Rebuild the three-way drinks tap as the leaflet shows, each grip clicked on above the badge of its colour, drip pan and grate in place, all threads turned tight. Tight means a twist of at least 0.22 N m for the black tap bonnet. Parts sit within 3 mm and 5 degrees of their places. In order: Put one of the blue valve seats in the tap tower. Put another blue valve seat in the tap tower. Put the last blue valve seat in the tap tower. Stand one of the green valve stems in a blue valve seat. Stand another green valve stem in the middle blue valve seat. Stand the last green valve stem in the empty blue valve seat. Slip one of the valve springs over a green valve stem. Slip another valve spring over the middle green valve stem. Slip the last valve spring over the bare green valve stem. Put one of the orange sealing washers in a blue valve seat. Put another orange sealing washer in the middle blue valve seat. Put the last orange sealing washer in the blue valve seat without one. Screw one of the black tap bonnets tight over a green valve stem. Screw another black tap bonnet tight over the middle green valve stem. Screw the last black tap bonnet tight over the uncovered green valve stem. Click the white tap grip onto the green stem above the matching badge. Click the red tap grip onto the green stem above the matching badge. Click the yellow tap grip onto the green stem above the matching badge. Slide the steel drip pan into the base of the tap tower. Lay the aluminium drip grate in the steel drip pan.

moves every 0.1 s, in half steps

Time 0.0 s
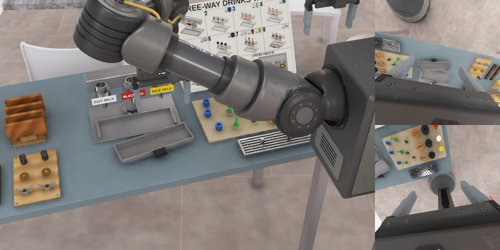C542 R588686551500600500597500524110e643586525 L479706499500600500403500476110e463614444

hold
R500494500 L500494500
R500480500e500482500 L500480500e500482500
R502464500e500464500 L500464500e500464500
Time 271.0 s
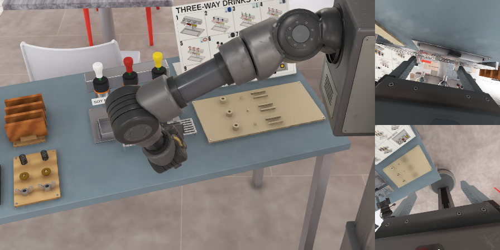C542 R618672575500600500600500500110e665571537 L466766546478550584403500475102e465679459

L417502557
L429502561500500500500
L447502563
L463502561
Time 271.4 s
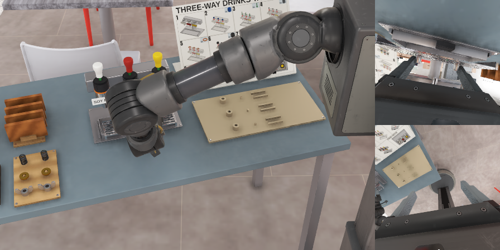C542 R618672575500600500600500500110e665571537 L452767560478550584403500475102e464679466

L478500553
L488498541
L495500522
hold
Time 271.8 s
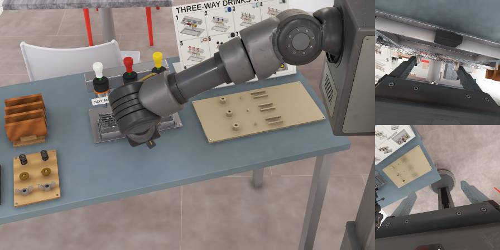C542 R618672575500600500600500500110e665571537 L449768567478551583403500475102e465683470

hold
hold
hold
hold
L500500502494500497500
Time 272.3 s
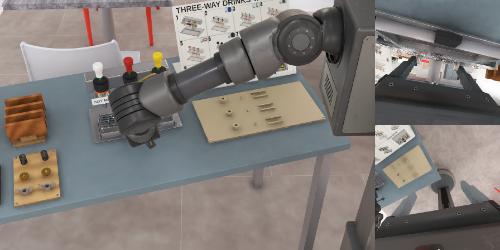C542 R618672575500600500600500500110e665571537 L449768567478551583403500475102e465683470

L498502502486500496500
L498506502486500498500
L500510502488500498500
L499508508
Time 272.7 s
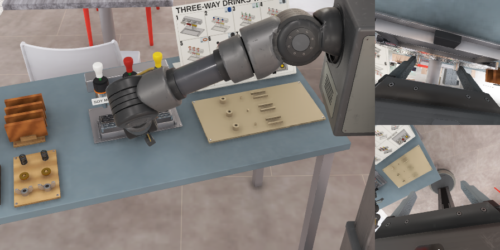C542 R618672575500600500600500500110e665571537 L449769567479558578403500475102e464680472

L496504512500500500500
L499506506508500501500
L502506500514500502500
L502508498514502504500
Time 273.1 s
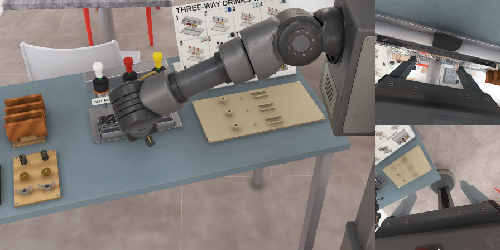C542 R618672575500600500600500500110e665571537 L449771568479555581403500474102e466685472

L500510498510500503500
L500512498506500501500
L503514496
hold
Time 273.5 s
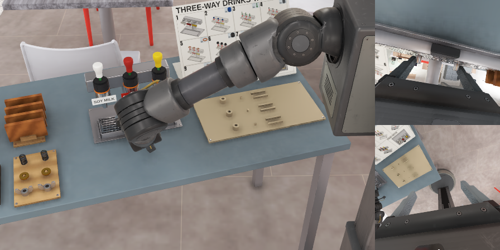C542 R618672575500600500600500500110e665571537 L449774568478551583403500475102e468690470

hold
hold
hold
L500502500500500500510
hold
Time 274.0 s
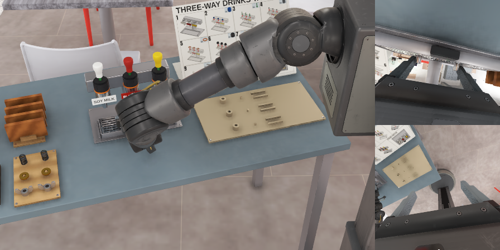C542 R618672575500600500600500500110e665571537 L449774568478550584403500475106e469690470

hold
hold
L503494492
L507482481
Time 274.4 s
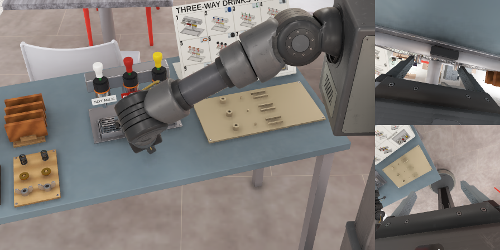C542 R618672575500600500600500500110e665571537 L449773567478551583403500475110e468689470

L511472465
L515464450
L517460436e475436480
L518456428e473428488
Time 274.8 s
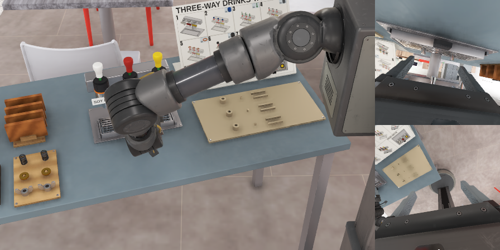C542 R618672575500600500600500500110e665571537 L452765555478551583403500474110e464678466

L519456426e477428495
L520460428e482436501
L517466440
L512474457
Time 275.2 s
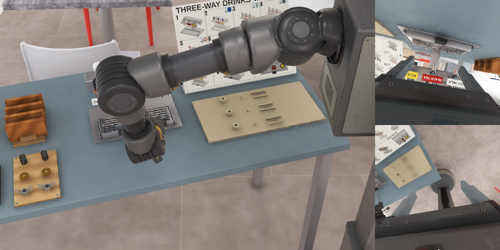C542 R618672575500600500600500500110e665571537 L456757541478551583403500475110e459664466

L506484475
hold
hold
hold
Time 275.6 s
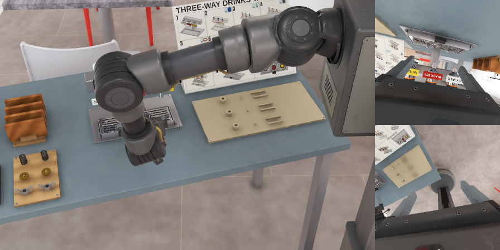C542 R618672575500600500600500500110e665571537 L456756539478551583403500475110e459662467

hold
hold
hold
hold
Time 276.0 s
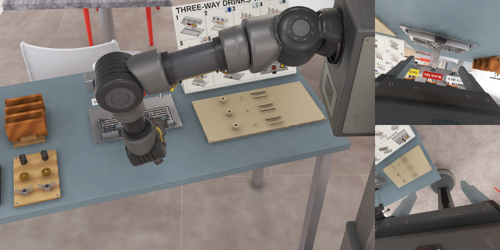C542 R618672575500600500600500500110e665571537 L456756539478550584403500475110e459662467

hold
hold
hold
hold
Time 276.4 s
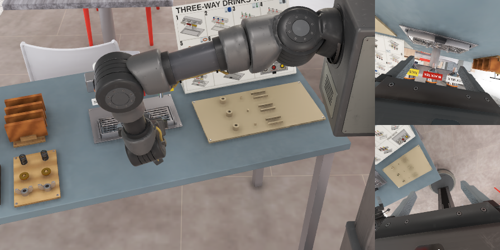C542 R618672575500600500600500500110e665571537 L456756539478550584403500475110e459662467

done
